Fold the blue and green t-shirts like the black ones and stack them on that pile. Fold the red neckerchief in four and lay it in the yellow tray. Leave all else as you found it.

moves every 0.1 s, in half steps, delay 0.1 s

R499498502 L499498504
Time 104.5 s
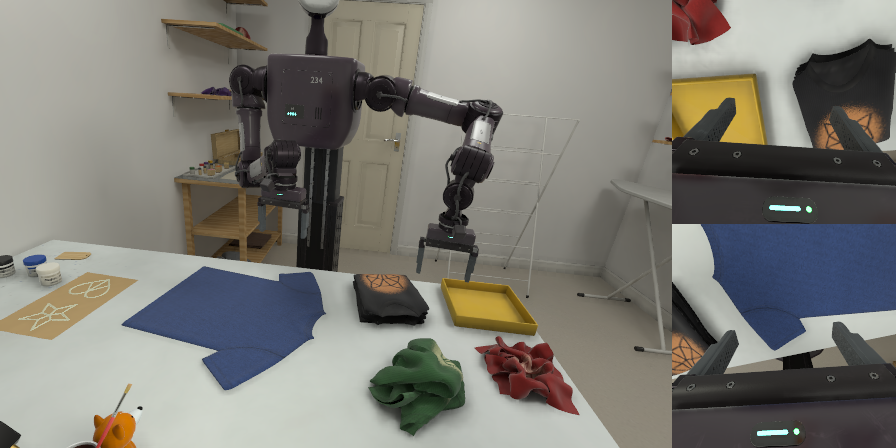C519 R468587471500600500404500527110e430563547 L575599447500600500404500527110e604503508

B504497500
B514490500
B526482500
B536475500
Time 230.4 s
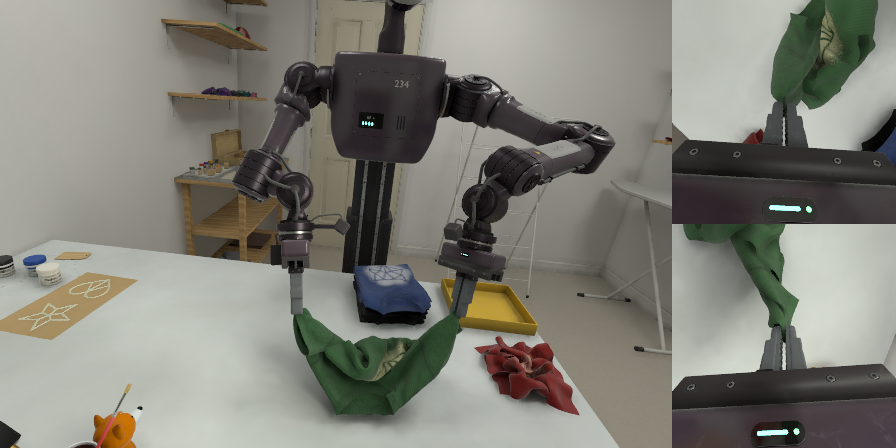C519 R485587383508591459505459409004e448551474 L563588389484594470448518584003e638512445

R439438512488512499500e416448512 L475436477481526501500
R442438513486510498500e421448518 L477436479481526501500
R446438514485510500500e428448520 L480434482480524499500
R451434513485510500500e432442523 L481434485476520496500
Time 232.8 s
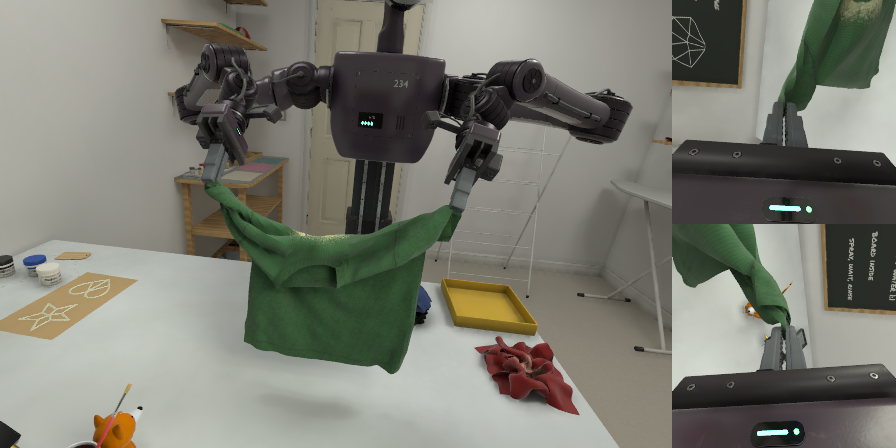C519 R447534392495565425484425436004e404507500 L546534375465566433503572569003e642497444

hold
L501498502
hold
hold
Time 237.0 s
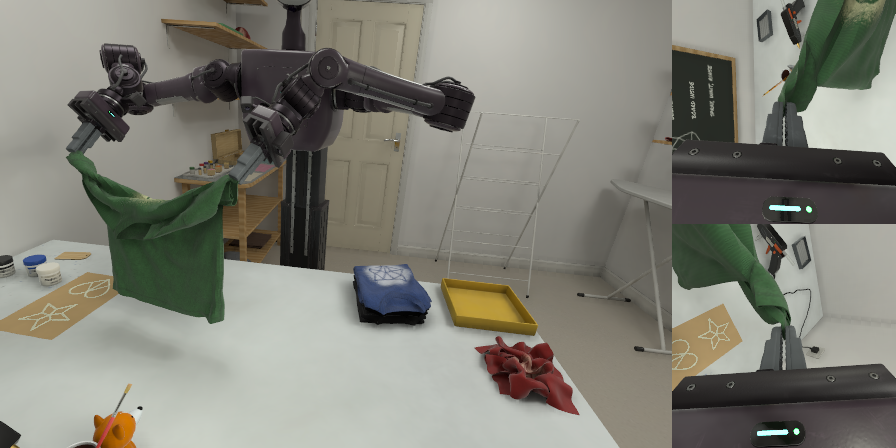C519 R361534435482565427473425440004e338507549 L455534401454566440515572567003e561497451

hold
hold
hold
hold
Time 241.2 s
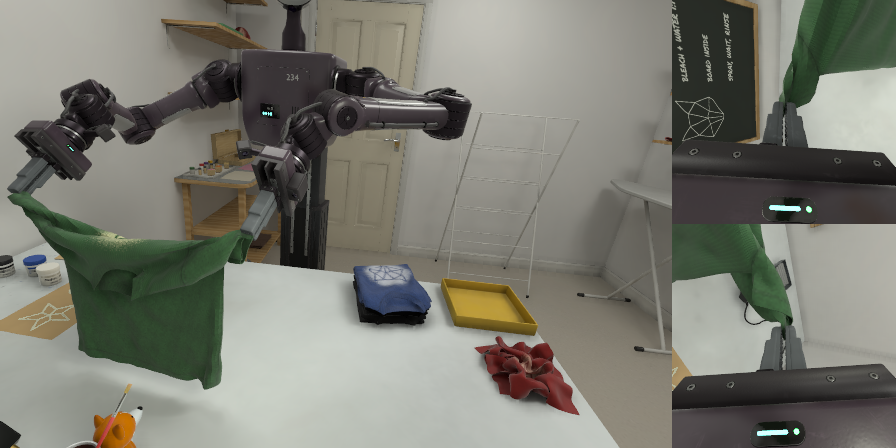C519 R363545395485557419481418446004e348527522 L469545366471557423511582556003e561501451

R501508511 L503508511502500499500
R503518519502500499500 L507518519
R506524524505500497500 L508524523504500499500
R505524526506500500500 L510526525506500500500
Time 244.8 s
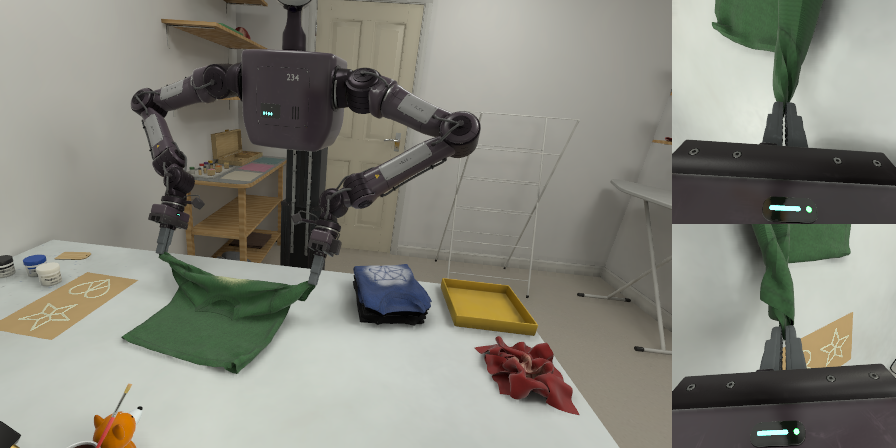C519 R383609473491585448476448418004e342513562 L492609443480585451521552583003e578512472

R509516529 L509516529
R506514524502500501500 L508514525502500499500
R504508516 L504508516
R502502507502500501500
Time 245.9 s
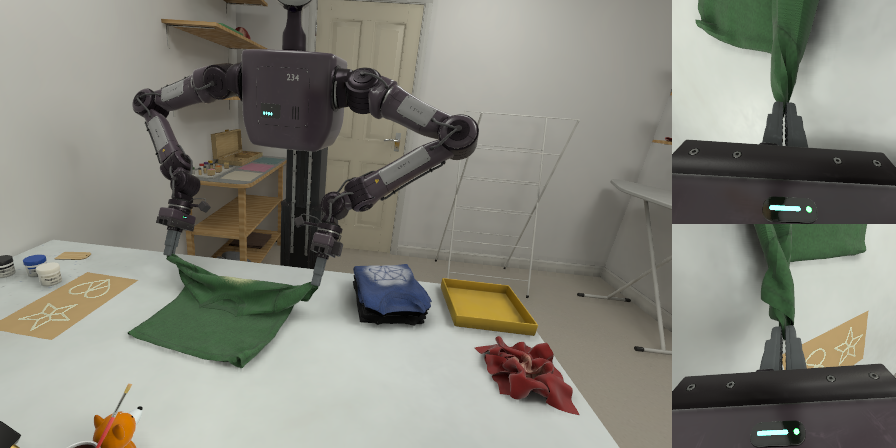C519 R385613479491587451476450417004e342514563 L493613449482587453522550584003e578514473

R505518518 L509520519
R508526525 L510526525
R510532532 L511530530e489514495
R510532532 L513532528
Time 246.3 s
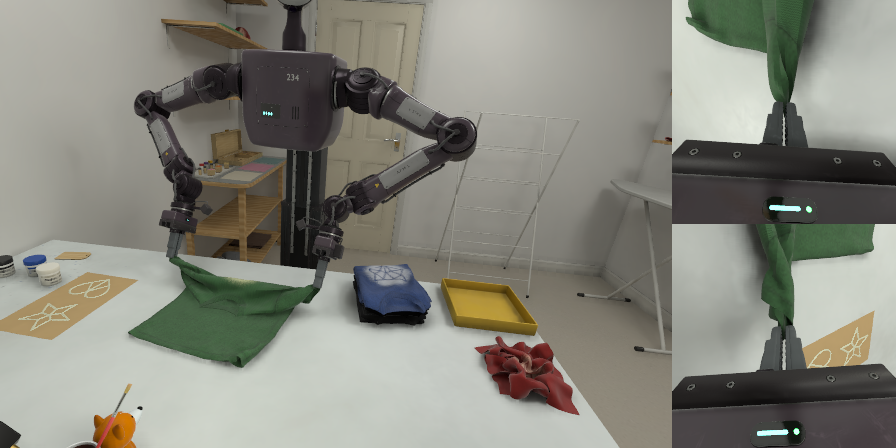C519 R386617483491587451476450417004e344516565 L495618453482587453522550584003e576517473

R511532530 L513532528
R509528527 L511528528
R507522521 L509522521
R505512514 L507512512
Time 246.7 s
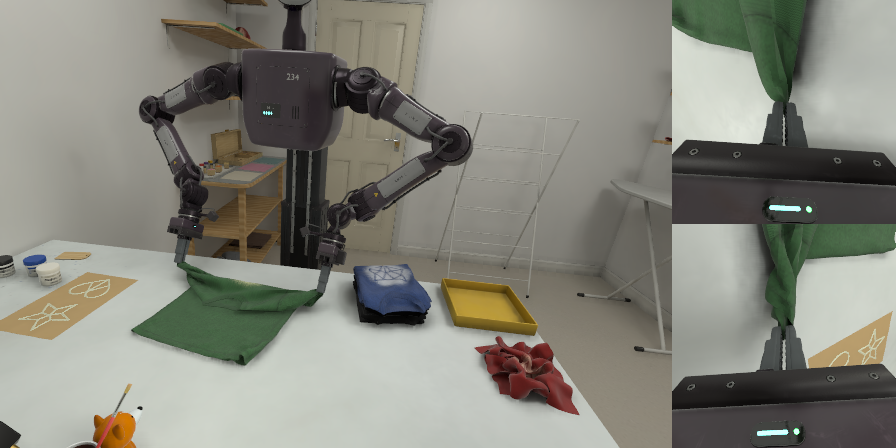C519 R388624489491586451476450417004e346520567 L497624459482587453522550584003e574520473

hold
hold
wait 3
R500500500500500500531 L501500502500500500532
hold
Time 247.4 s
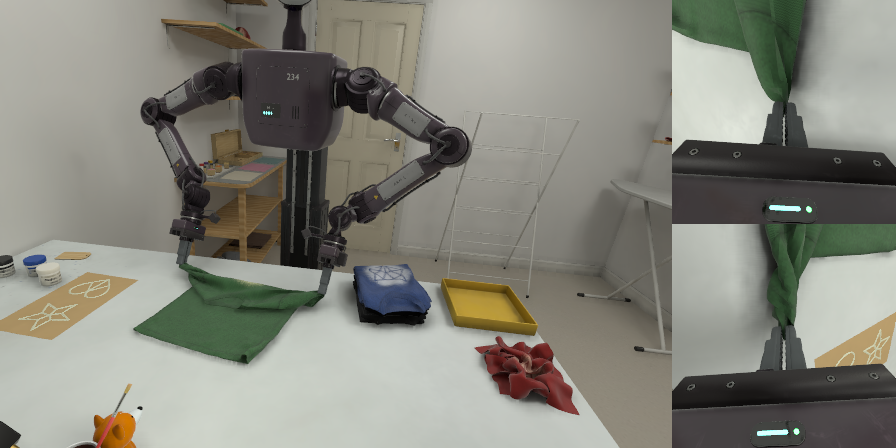C519 R388625489491587451476450417004e346520567 L498625459482586453522550584003e574520473

hold
R501498502
hold
hold
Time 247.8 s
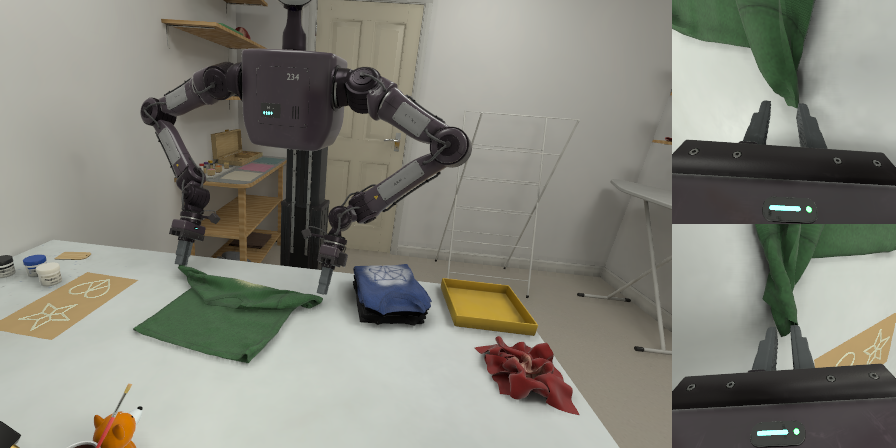C519 R388625489491587451476450417022e346520567 L498625459482587453522550584035e574521473

hold
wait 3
R499496502 L499496502
R502478509509500498500 L502478509507498496500
R504458516519500499500 L505458514517498490500
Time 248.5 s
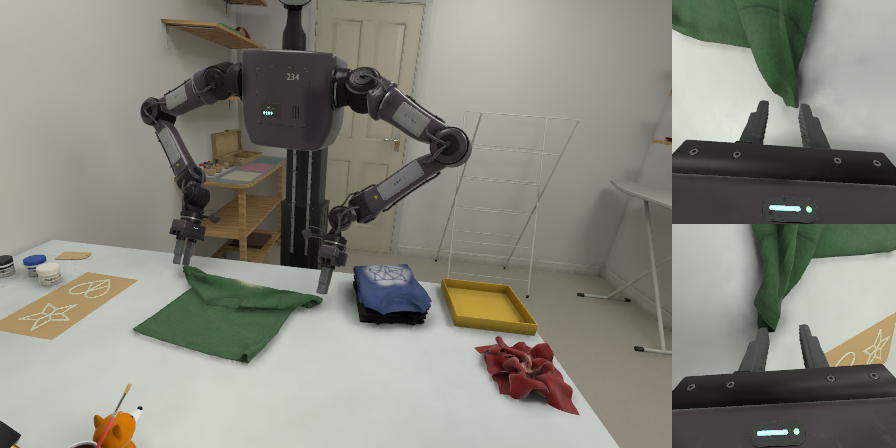C519 R388625490491587452476451416035e345518566 L498625460482587454522549584035e575519473

R504452518523502500500 L506452516520500489500
R502456515523502500500 L508454517518500488500
R499468512514500502500 L508468510513498491500
R498486508506500502500 L507486504
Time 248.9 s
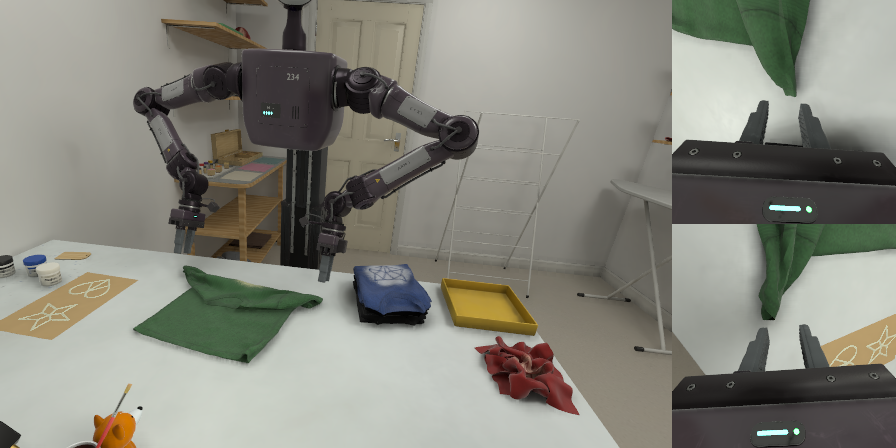C519 R389616492491593465475464410035e342512564 L499616462489593465525537590035e579514475

hold
hold
hold
hold
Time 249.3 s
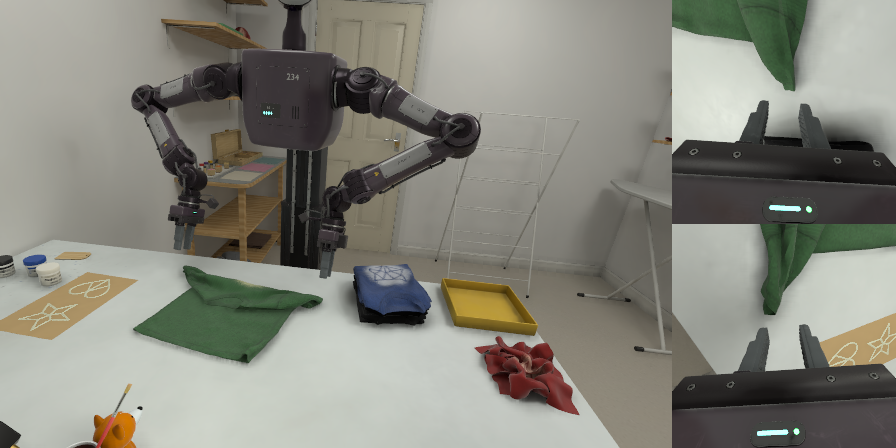C519 R388614493491594467475466409035e341511563 L499614463491594467524534591035e579513475

R512506487507500498505 L477506492507502498505
R522512471514500495500 L453512481513502497500
R529516456520500495500e532598457 L437516472520500495500e421558441
R532518451524500494500e546610432 L428518468525500492500e401558436
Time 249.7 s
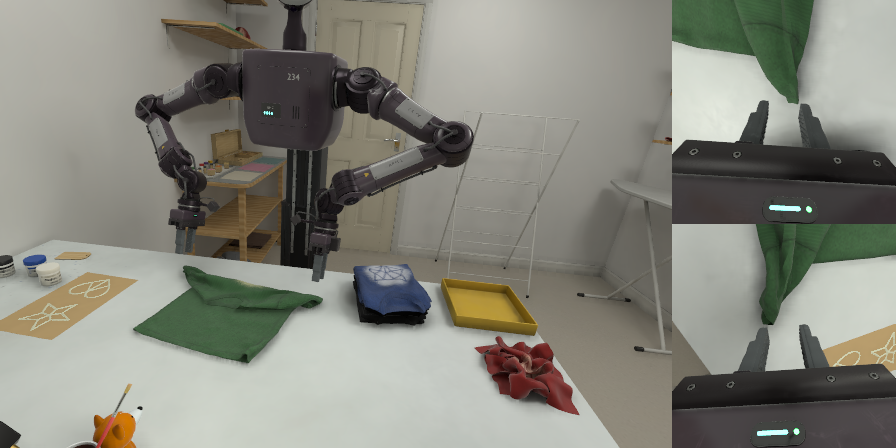C519 R391616489493596474474473407035e344518562 L493616460492596474526527593035e574518471

R535518447527500493500e553604411 L423518464525498490500e394550442
R537518448527500493500e554582394 L422518468525498492500e391538450
R535514454524500494500e544552394 L431514473522500494500
R531510463520500495500e532526407 L444510478520500495500
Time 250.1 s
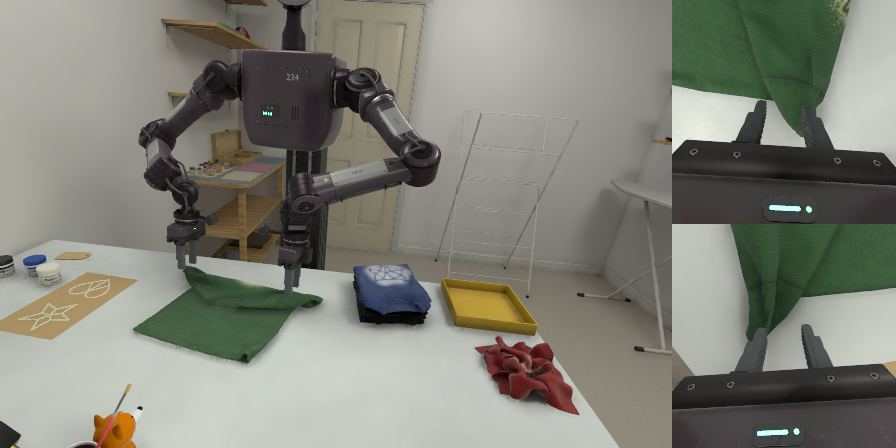C519 R400621476499600495474494404040e356541538 L474621451498600495526506596040e547530456

R518506478511500497500e518508441 L466504489511500497500
R507500496504500499500 L488500499
R501498504
R501498502
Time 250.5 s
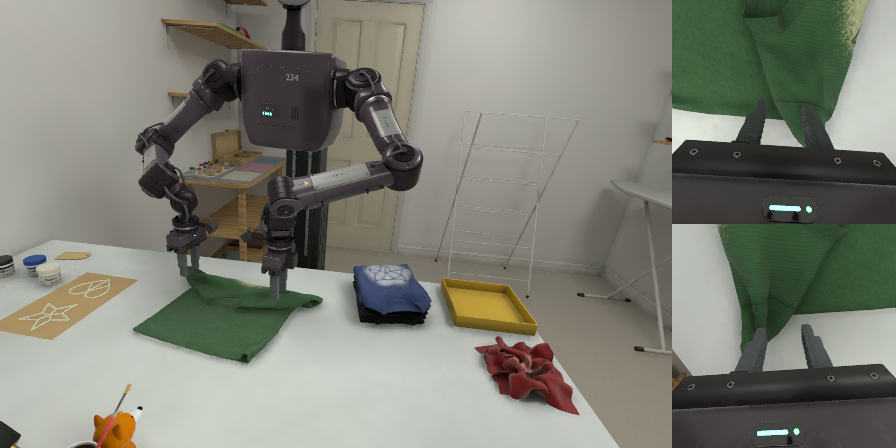C519 R402621473500600500474500404040e358542531 L469621450500600500526500596040e540531454

L502500501500500500500
hold
hold
R501498498
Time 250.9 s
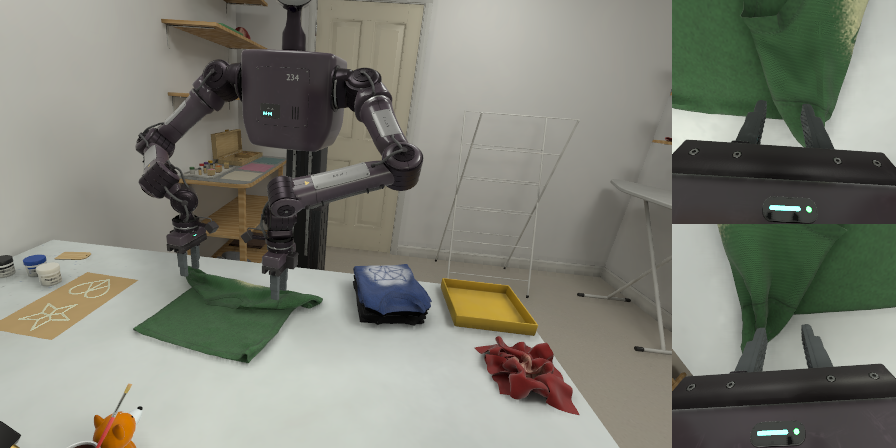C519 R402622473500600500474500404040e358542531 L469622450500600500526500596040e540531454

R502498501
hold
R501500502
hold
R502502501500502500495 L501502502500502500496
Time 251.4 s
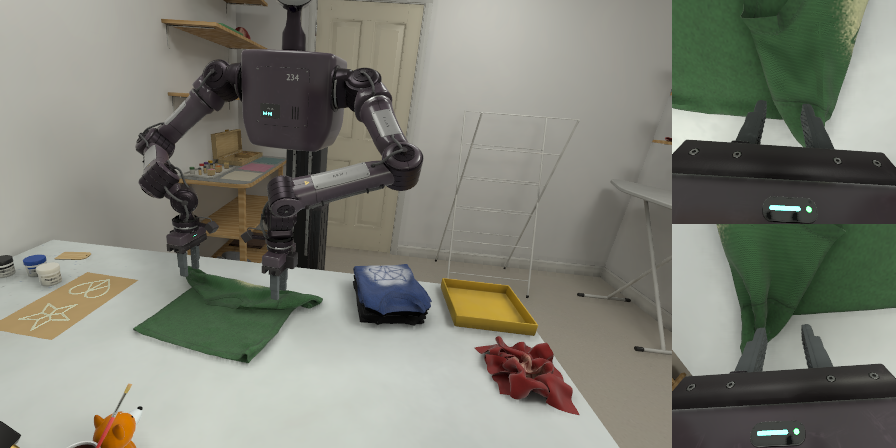C519 R402622472500600500474500404040e358542531 L469621450500600500526500596040e540531454

R506510500500508500500 L504510501
R509518498502514501500e504500485 L504520499500504500500
R511524497502516501500e505498481 L505526497500506500500
R512528495502518501500e512506487 L505528497500506500500
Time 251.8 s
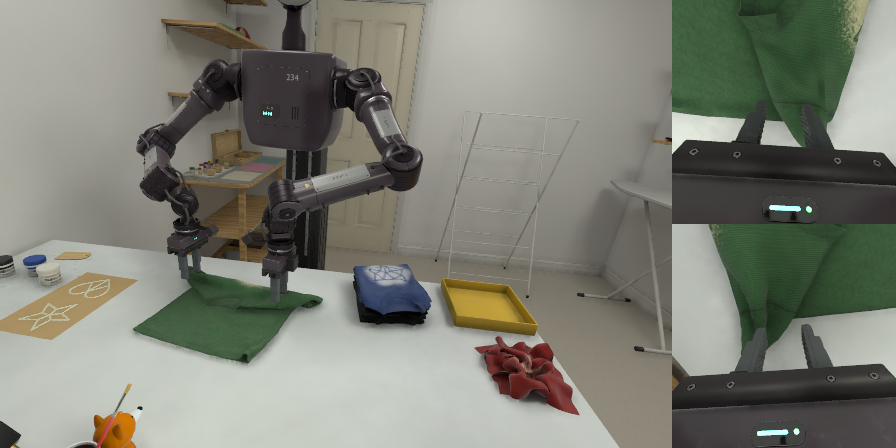C519 R403624472500600501468501405040e359543530 L470624450500600500528500596040e540532454

R512530495502520501500 L506528500500508500500
R511528497500520500500 L506528500499508502500
R509522498500516500500 L506524500
R509516498500512500500 L504516501498502499500
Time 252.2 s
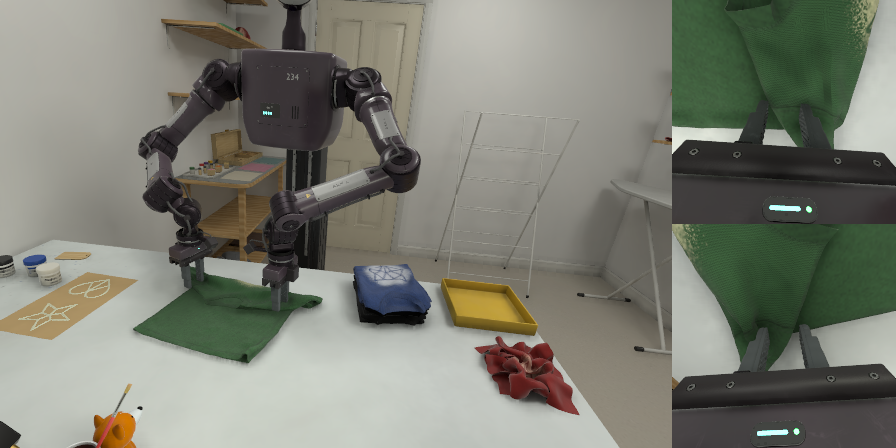C519 R405631470500600502453502412035e363545528 L471631449500600500534500594036e540533456

R506508500500506500500
L502502501500502500500
hold
hold
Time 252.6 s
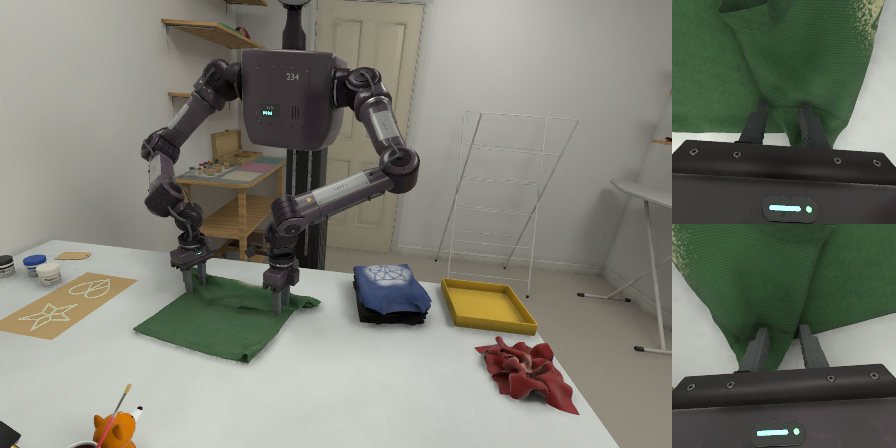C519 R406633470500600502449502414035e363546527 L471633449500600500535500594036e539534456

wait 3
R501500504500500500495 L501502502500500500495
R503502505500500500490 L503502505500500500490
R504502507 L504500507
R504500507500500500490 L504502507498500499490
R502502507 L504502507
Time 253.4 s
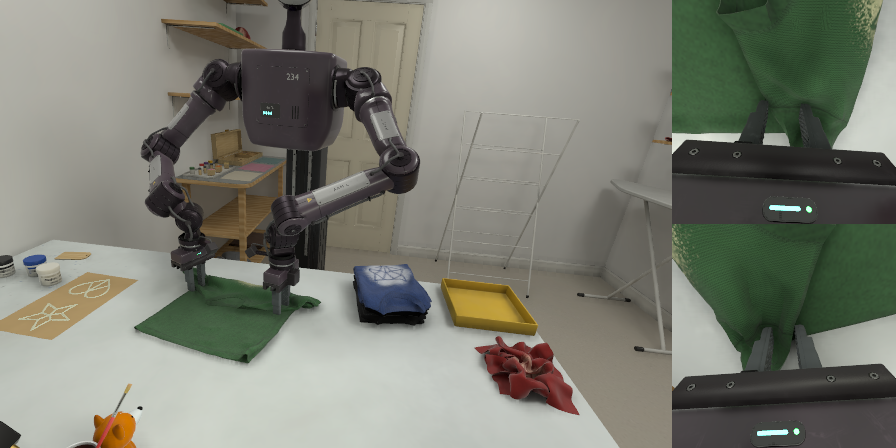C519 R407633471500600503449502414025e363546528 L471633449500600501535499594036e540534456

R502502507500500500495 L504500507
R504502509 L504502507
R502502507500500500496 L504502507500498500490
R502502507 L503502505500498500490
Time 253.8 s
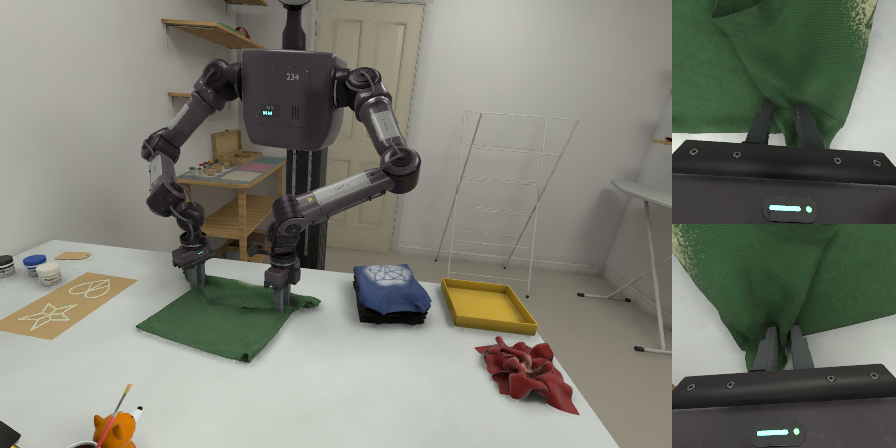C519 R407633471501600503449503414014e363546528 L472633450500600500535500594026e540534456

R502502507500498500497 L502502507500500500490
R502502509 L502502507499500502492
R502502509499500502495 L504502507499500502493
R504502509 L504502507
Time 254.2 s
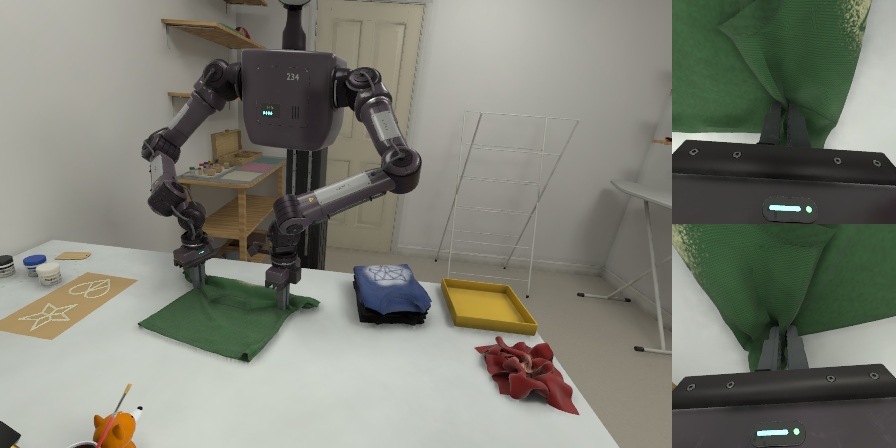C519 R408633472501600502450502414004e363546529 L472633452499600500535500594004e541534457

R502502509 L504502507
hold
hold
hold
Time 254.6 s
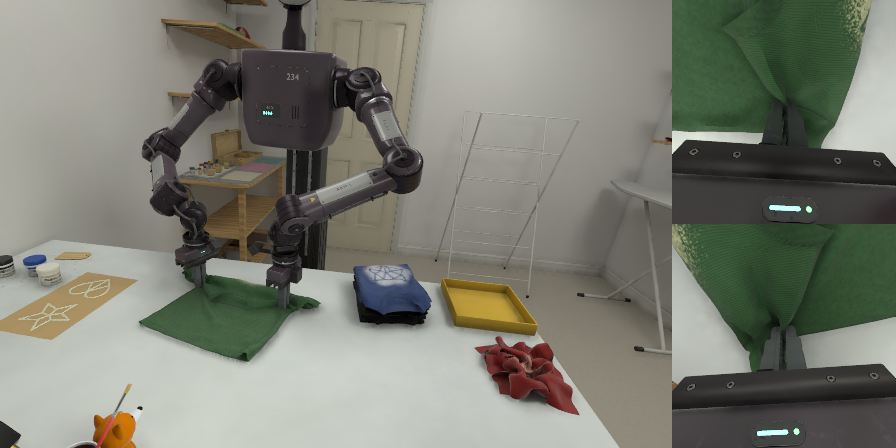C519 R408633473500600502449502414004e363546529 L472633452499600500535500594004e542534457

R502490507498496501500 L504490507498498499500
R503478511495494503500 L506478514494498500500
R505468514491494502500 L505468518491498502500
R505462514489492503500 L507464521491496502495
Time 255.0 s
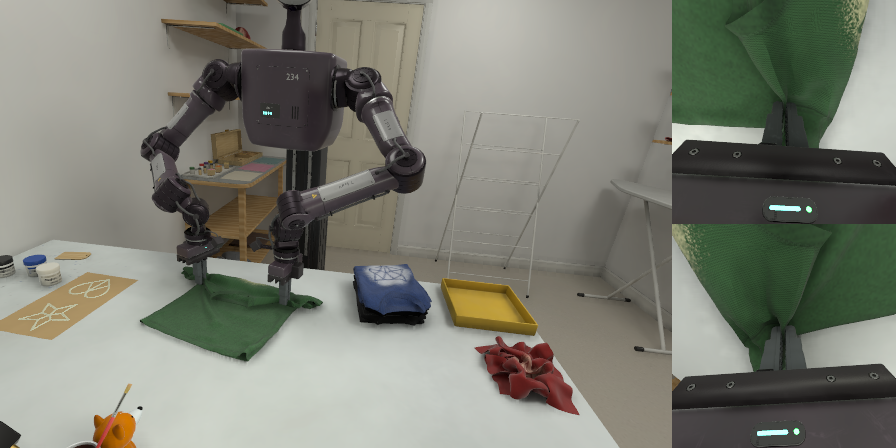C519 R409630474499600499452499412004e362546531 L473629454499600497534503594004e543533457

R504458516488490505500 L509460521491496504500
R505458518488490505500 L508458523489496503500
R509456521486490505500 L510456525489496503500
R508456523486488505500 L509456527489496503500
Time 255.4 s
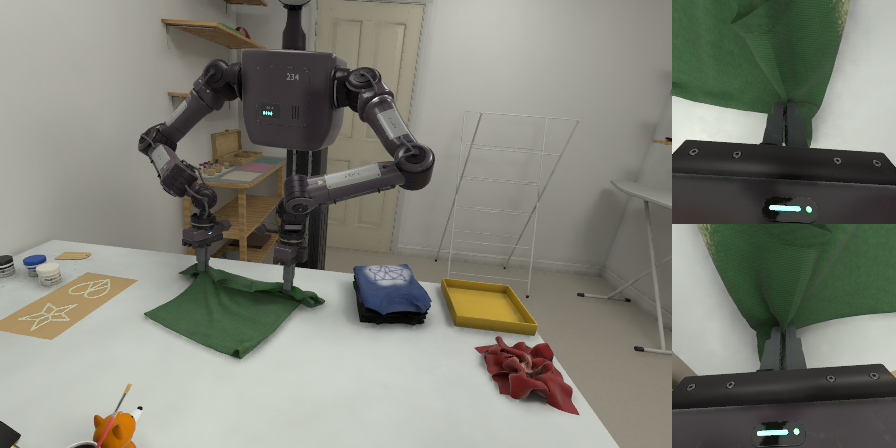C519 R410621478497599490458489410004e358542535 L474620459497599489531511595003e548532458

R508458525488486505500 L511458530489496503500
R508460525490486506500 L511460530489496503500
R508464525490488506500 L511464530489496503500
R508468525491490504500 L509470527491498504500e496490491
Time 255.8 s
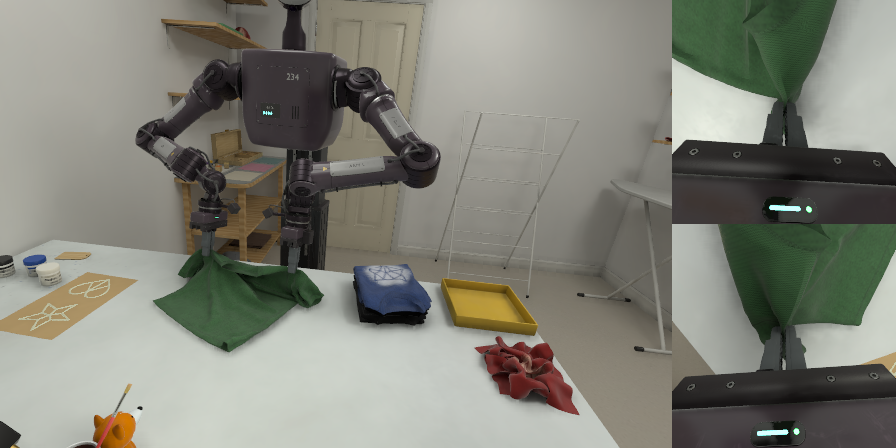C519 R411611483494598481468480407004e354539540 L477611465494598481527520594003e552530459

R508474523493492504500 L510474525491498502500e489484478
R507480519495492505500 L507478519494498500500e485486479
R503488511 L503488511e491492487
Le495498495
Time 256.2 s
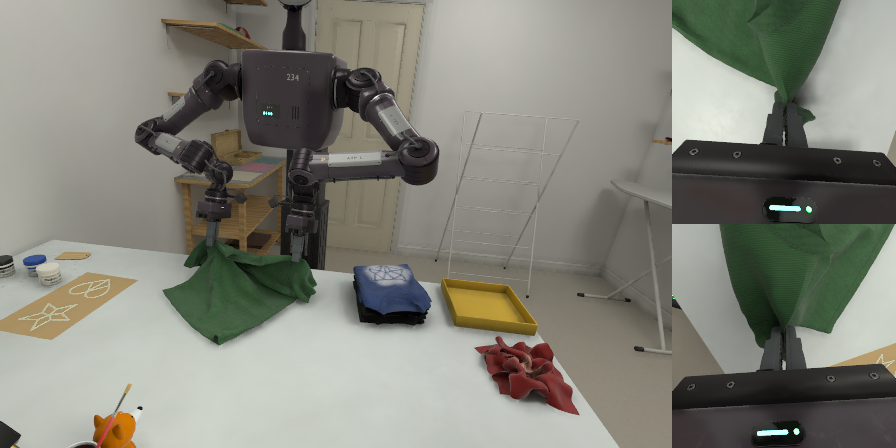C519 R413606487493597475474474407004e352537542 L478606469493597475526526593003e550528457

L501500502
hold
L501498502498500501500
R502498501498500499500
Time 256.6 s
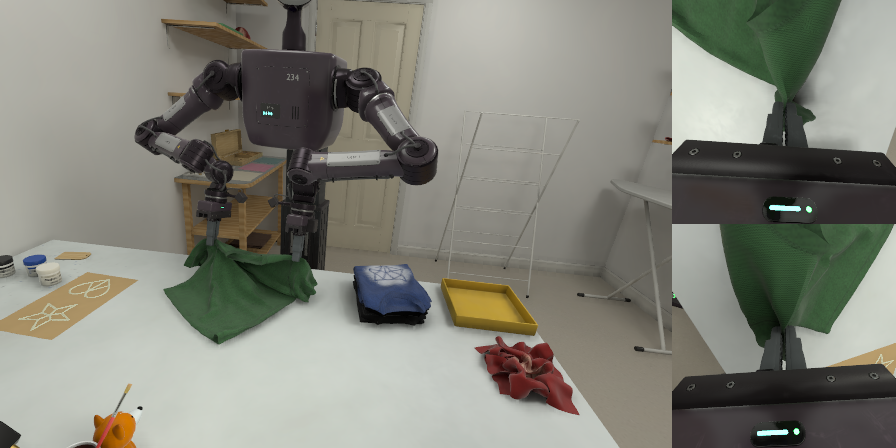C519 R413606487493597476474475407004e352537542 L478606470493597475526526593003e550528456

L501500502
hold
hold
hold
hold
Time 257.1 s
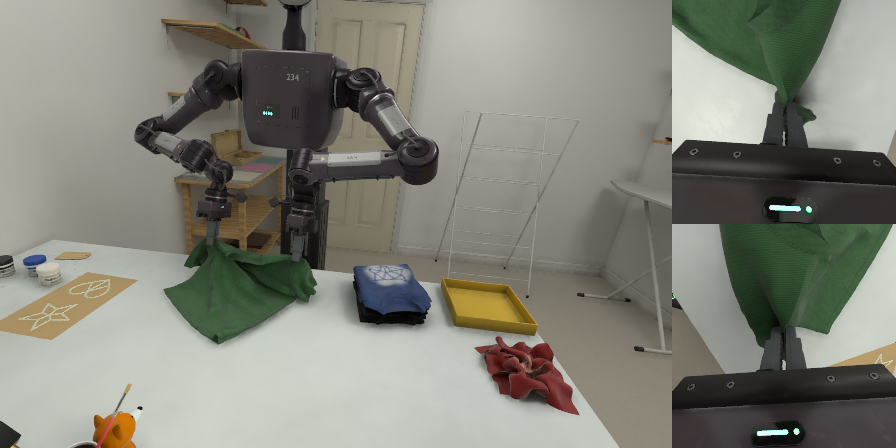C519 R413606487493597475474474407004e352536543 L478606470493597475526526593003e550528456

hold
hold
hold
hold
R502510509 L501502504e497494495
